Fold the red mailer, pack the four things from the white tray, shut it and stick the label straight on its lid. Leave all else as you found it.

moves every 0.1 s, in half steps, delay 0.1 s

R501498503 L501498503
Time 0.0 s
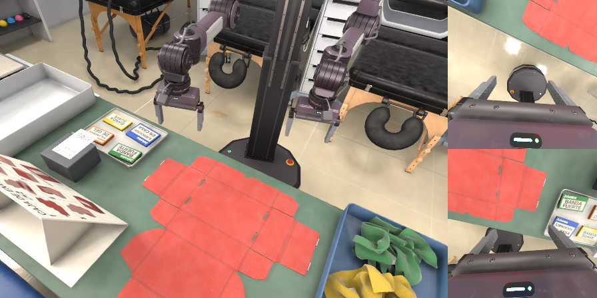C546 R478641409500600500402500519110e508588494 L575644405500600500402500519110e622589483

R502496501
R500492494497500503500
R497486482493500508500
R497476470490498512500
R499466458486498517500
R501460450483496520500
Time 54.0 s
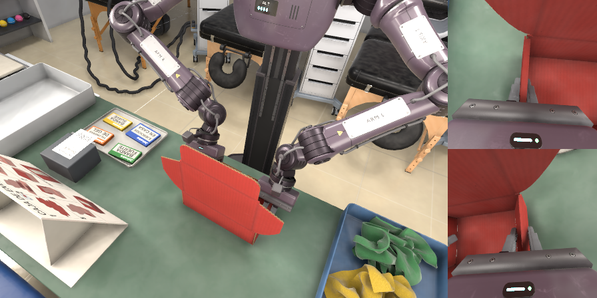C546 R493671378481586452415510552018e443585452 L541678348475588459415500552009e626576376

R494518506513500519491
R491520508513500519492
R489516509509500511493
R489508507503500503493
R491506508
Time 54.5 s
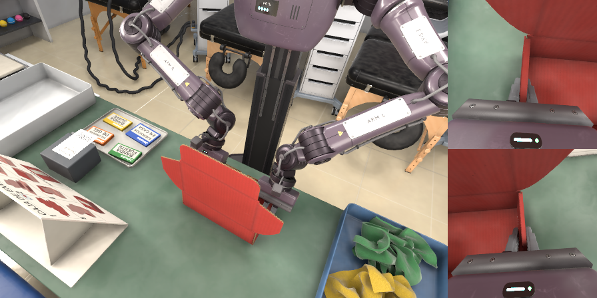C546 R492673378472586458415497552012e448590449 L541678348475588459415500552009e626576376

R492504506502500501494
R492504504501502503495
R492504504503502503495
R492504504503500503495
hold
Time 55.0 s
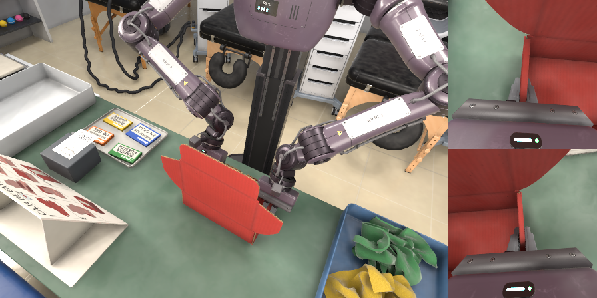C546 R492673379473587458414498552009e447589450 L541678348475588459415500553009e626576376

hold
hold
hold
hold
hold
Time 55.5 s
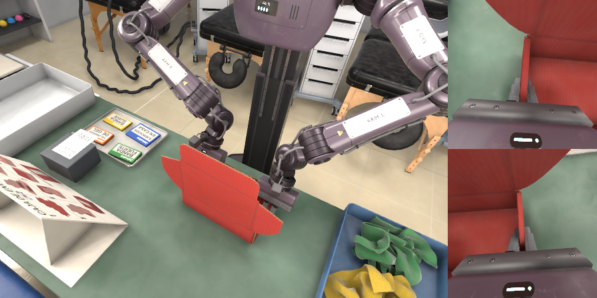C546 R492673379473587458414498552008e447589450 L541678348475588459415500553009e626576376

R495514503500502500507e500494494
R492524504499502497500
R492532504
R492538504
R493538502501500498507
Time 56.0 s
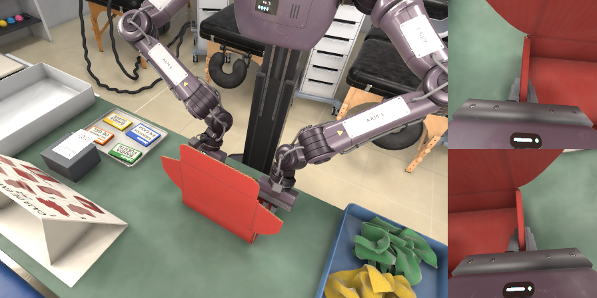C546 R492676379473586457415500552009e447588449 L541678349475588459415500553009e625576376

R494538505
R494536505
hold
hold
R493516502497500503490 L496504501495500503521
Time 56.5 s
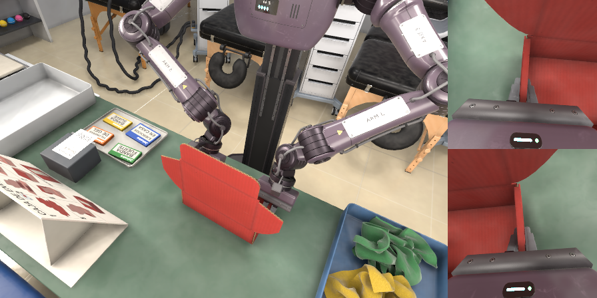C546 R492678379475588459415500553010e447589449 L541678349475588459415500552009e625577376

R493506502 L493500502495500503527
R494504500494500505500 L493488502
L493470502497500503533
R494504500 L497434501
L501404498497500503500e526460496
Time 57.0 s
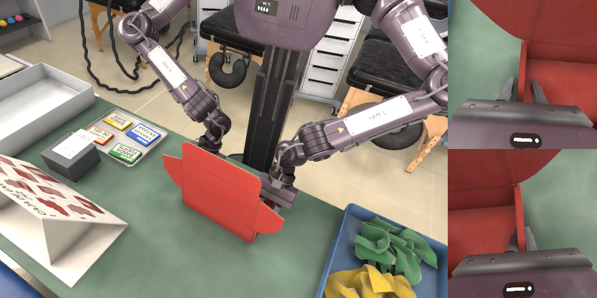C546 R492678379475588459415500552009e447589450 L540670349474587458415500553042e628574376

L507402485494508506500
L513414473491516510503
L518438462488522513500
L521456454486526517500
L523464453486530519500
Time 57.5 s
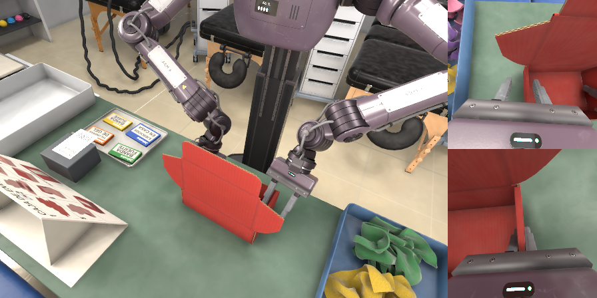C546 R492678379475588459415500552009e447589450 L544650341458580456425497566045e643564380

L525464453484530518500
L525462453484528518500
L523462455484528518500
L523464455484530518500
L522468457484528518500
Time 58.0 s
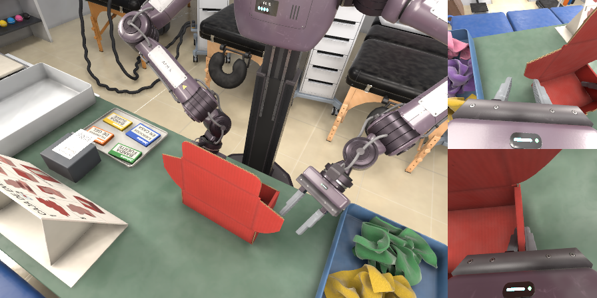C546 R492678379475588459415500552009e447589450 L551640327434564461447497585045e654559388

L506480460487522515500
L487496467493516510500
L482502476496512507500
L490502486496506505500e482502484
L495500496497502501500e490498491
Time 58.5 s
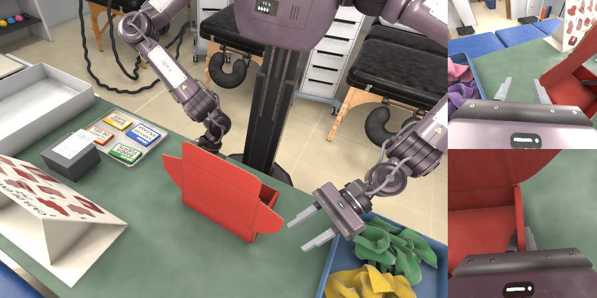C546 R492678379475588459415500552009e447589450 L550639319423554467460499592045e651560386

hold
hold
hold
L480512496
L464524495497500503500
L476516516489500507500
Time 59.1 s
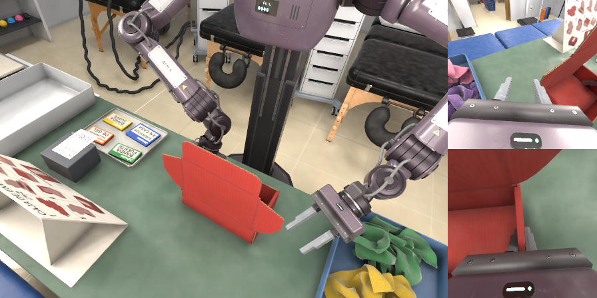C546 R492678379475588459415500552009e447589450 L547640318423554467460499592045e648562384

L503502539482502509500
L515498553483506507500
L508500555487514507500
L495504549491526503500
L485506541494534498500
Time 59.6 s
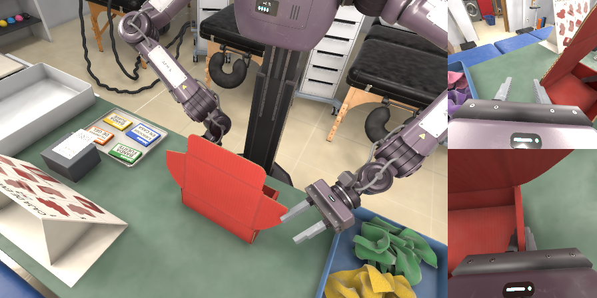C546 R492678379474587459415500553009e447589450 L548641328417544467467508594044e653564388

L478504535497538497500
R497504501 L477502533497538497500
L479500527495538494500
R497504501495498503500 L478500524495538494500e464492468
L473500521498536493500
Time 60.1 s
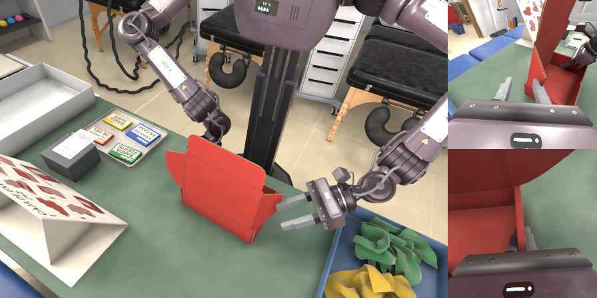C546 R491678379474588459415500553009e447589450 L543642335411546495501513599044e647562383

L468498521500536494500
L466498521500538494500
L463498518502538492500
L460498513505536491500
L458496508507534492485
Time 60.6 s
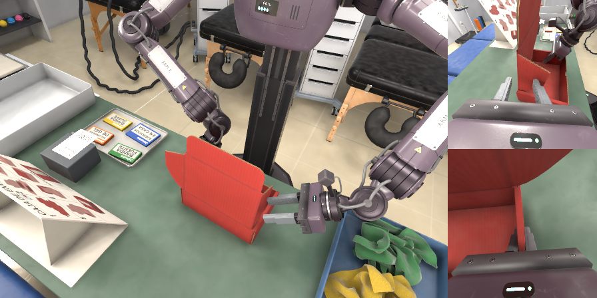C546 R491678379475588460415500553009e447589450 L535642340418550526536511593045e632560373

L458498512509526490500
L461500517509516490473
L467500511509508492500
L475498499508502496465
L483498493505500497500
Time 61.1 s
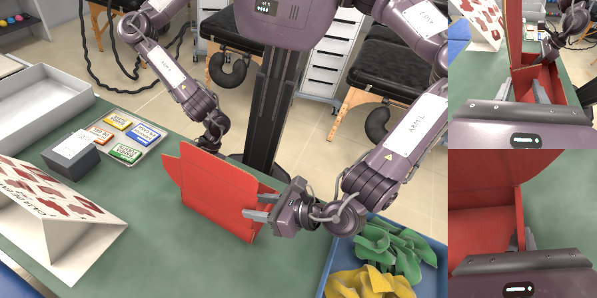C546 R491678379475588459415500553009e447589450 L525642341428553544552501585029e616560368

L492498493
L494498498
hold
L499498502
L499498502498500499497
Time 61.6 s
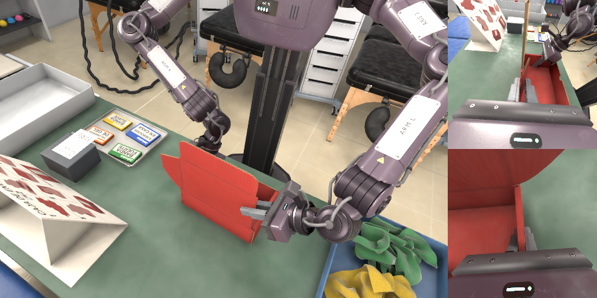C546 R491678379475588459415500553009e447589450 L524642340428553545553499585010e614561368

L499498502498500499497
hold
hold
L497500501500498500513
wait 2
L499498502
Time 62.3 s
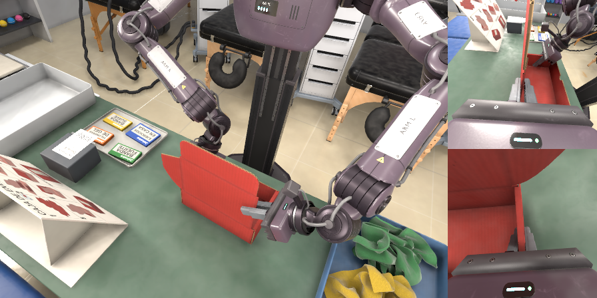C546 R491678379475588459415500553009e447589450 L524642340428553545553499585009e614560368

L499498502
hold
L499498502499500502510
L505498504
L518500503500500500512
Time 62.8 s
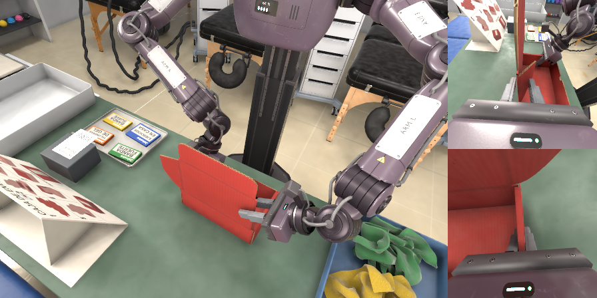C546 R491678379475588459415500553009e447589450 L524642340428553545553499585030e615560368

L542498492
L563498480500500500507
L567500467
L561500460
L535498475
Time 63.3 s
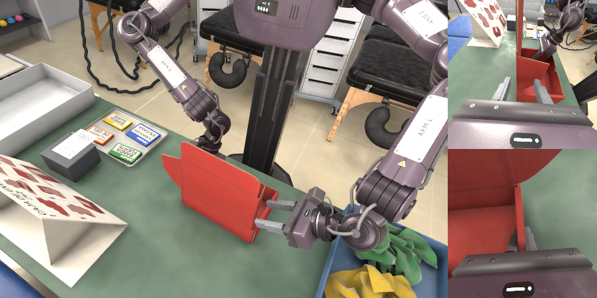C546 R492678379475588459415500552009e447589450 L538642334428553545552499585050e619559369

L510498495
hold
hold
hold
hold
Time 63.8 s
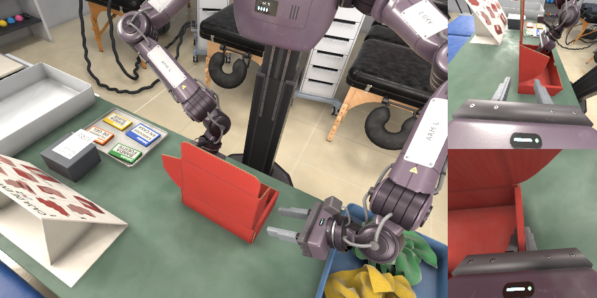C546 R492678379475588459415500552009e447589450 L541642332428553545553499585050e618559369

hold
L499498504
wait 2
R497506503497500501521 L505512518493500487513
L510526537484500476525
R497504503495500503500 L510528541481500473500
R497500501 L513528540484500472534
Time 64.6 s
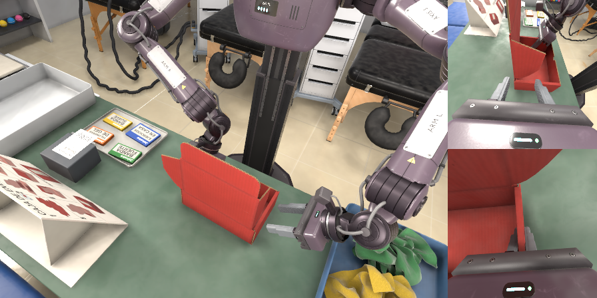C546 R491677379475587459415500552021e447589450 L542647338436566539552500585068e622554369

R498486499e500494494 L513528540484500472500
R499462497497500501506e497494497 L511528539483500474518e506488502
R502426501503502497500e498498499 L513528540483500474500e506498502
R501404511511498493507e501496498 L513526538485500474500e502502501
R482406524513488493500 L507514523490500484500e496504499
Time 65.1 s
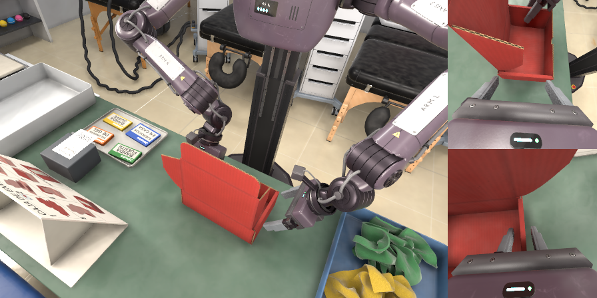C546 R492666379476589460415500552042e446588450 L546655347453584529552500585100e626550370

R460422536513476498505
R434452549511462499500
R417478558508450500506 L499498504
R411486564506446500500
R415488565506446500505
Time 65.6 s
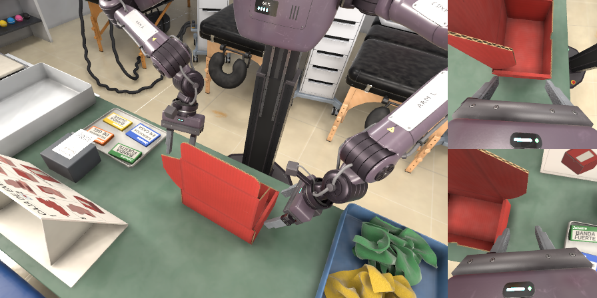C546 R474651392492593464401498516054e429574473 L546656349457586526552500585100e626551370

R415488564506446502500
R416488562506446502505
R415490564506446502500
R415490565506446502506
R415490565506446502500
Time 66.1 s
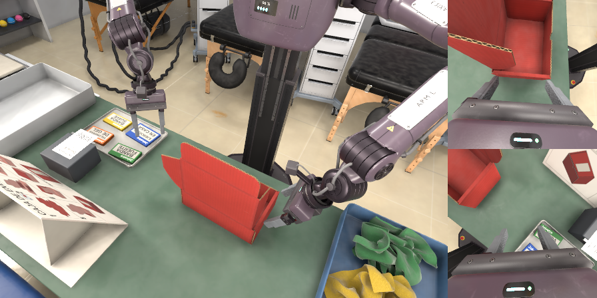C546 R450648410508595469406497465070e425559500 L546656349457586526552500585100e626551370

R413490565506446500505
R413488565506446500500
R418488562506446502505
R425490558504450501500
R434492551504458501500
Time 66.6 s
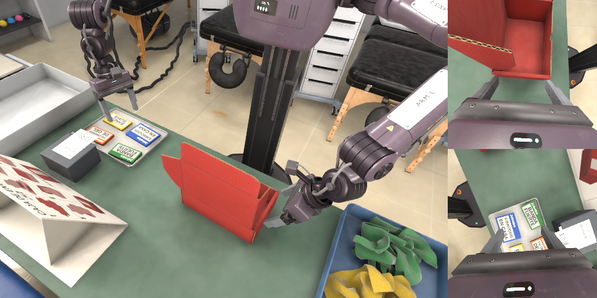C546 R427646427521596482435499424080e427552508 L546656349457586526552500585100e626551370

R455494536503472503500
R474496521501482503500
R491496510502492501500
hold
R502498501
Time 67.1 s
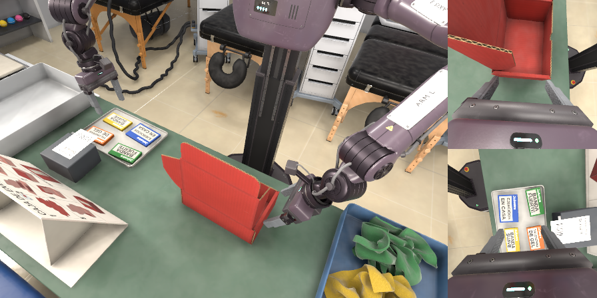C546 R419645433523596487448500415080e427552508 L546656349457586526552500585100e626551370

hold
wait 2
R504500501 L504498501
R504500499 L504498499
hold
R502498501
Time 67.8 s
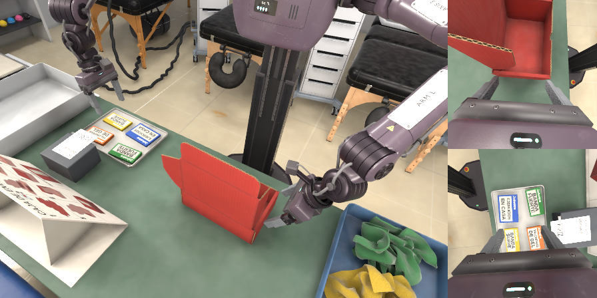C546 R419645432522597487447501415080e427552508 L546656348457586526552500585100e626551370

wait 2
R492524527500500500496
R482550551500500500491
R477558560
R478556558499500502487
R481552553
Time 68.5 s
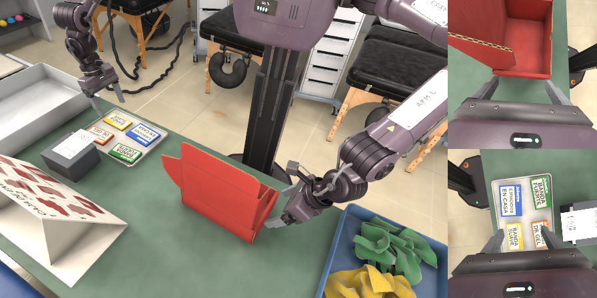C546 R415656442523597487447501415080e428551511 L546656349457586526552500585100e626551370

R484544545
R488530532
R493516521
R499506510
hold
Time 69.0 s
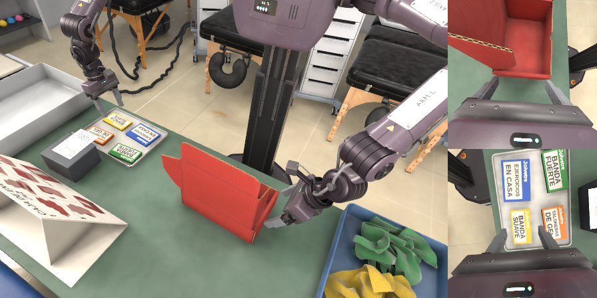C546 R412665452522597487448500415067e428552512 L546656348457586526552500585100e626551370

hold
hold
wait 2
R506524500
R508550500
R508552500
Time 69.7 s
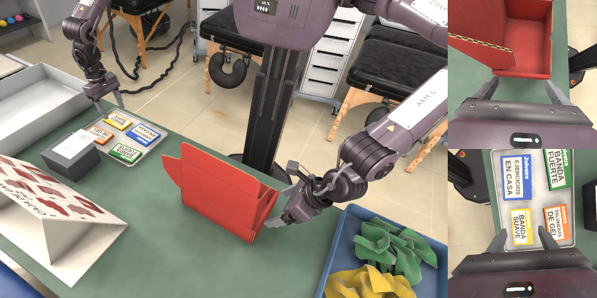C546 R412669452522597487448500415067e428553511 L547656349457586526552500585100e626551370

R506540502
R504528501
R504518501
R501508503
hold
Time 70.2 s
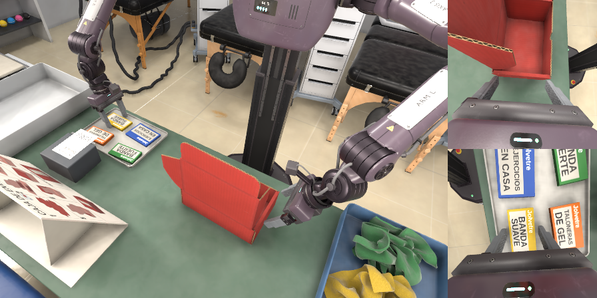C546 R413678452522597487448500415067e427558507 L546656348457586526552500585100e626551370

R502498501500498500500
R502498501500498500476
hold
hold
hold
R504498501
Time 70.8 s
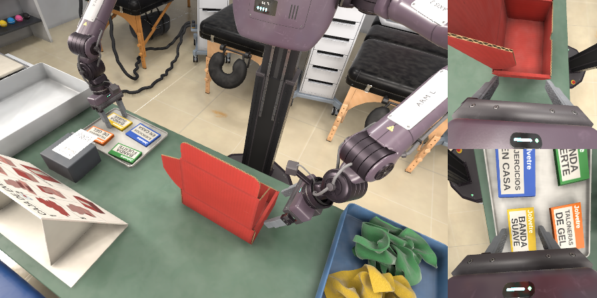C546 R412679452522597487448501414059e427558506 L546656348457586526552500585100e626551370

hold
hold
R502498501
R502490501
R502454501
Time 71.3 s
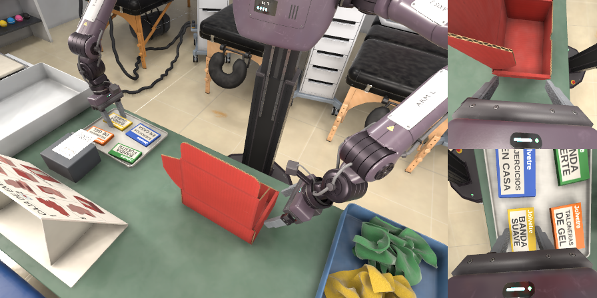C546 R413678452522597487448501414053e427558507 L546656348457586526552500585100e626551370

R502422501
R503440503
hold
R503498499
hold
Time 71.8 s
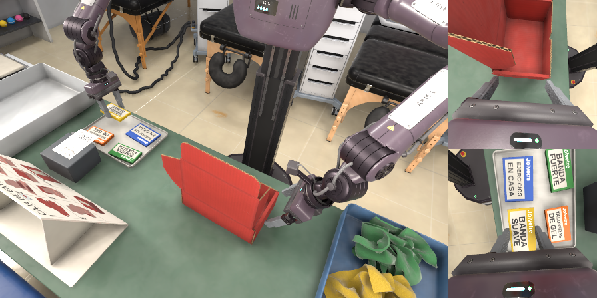C546 R413667452522597487448500414053e428552511 L547656348457586526552500585100e626551370

hold
hold
R529462488
R553430471
R569436454
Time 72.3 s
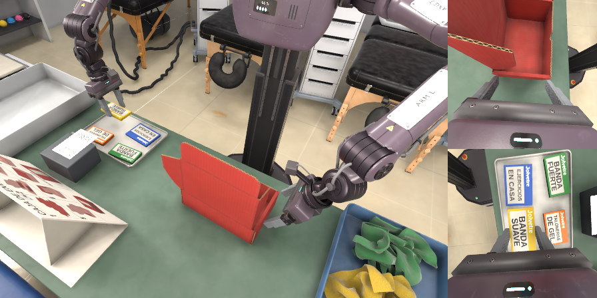C546 R418660448522597487448500414053e428549513 L546656349457587526552500585100e626551370

R577460442
R580482431 L502500501
R579494428
R581500429e486534450
R581498429
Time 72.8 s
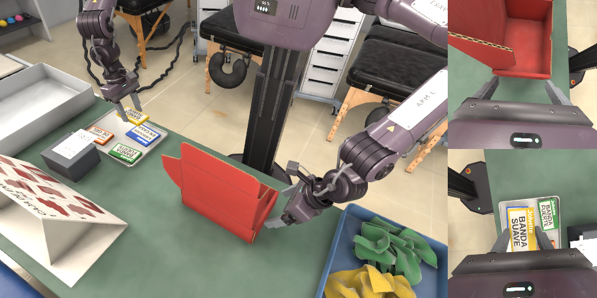C546 R439655430522597487448501414053e426555506 L546656348457586526552500585100e626551370

R581496429
R584498432
R582500431
R581500429
R579498428
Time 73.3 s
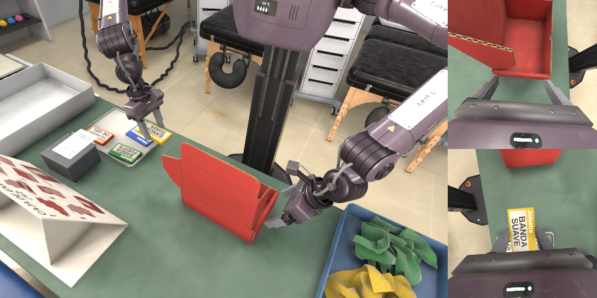C546 R461655410522597487448501414053e425566486 L547656348457586526552500585100e626551370

R580496431
R582498433e522528410
R585498436e528524410
R588498442e536524413
R591500445
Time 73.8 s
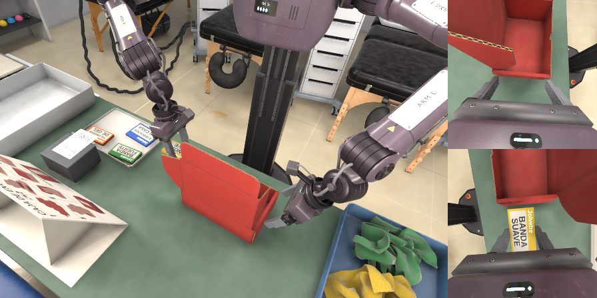C546 R484655391522597487448501414053e432574462 L547656348457586526552500585100e626551370

R592498447
R592498447
R590498447
R588504448
R571532455
